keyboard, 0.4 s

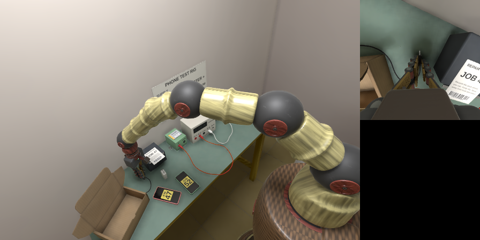R -320 819 577, -2 100 1, 41 0 91, 8. Base. Camera 844, -9 63 77, 99 14 0

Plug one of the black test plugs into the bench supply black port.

> a3 r86 w10 i1 e3 j2 x8
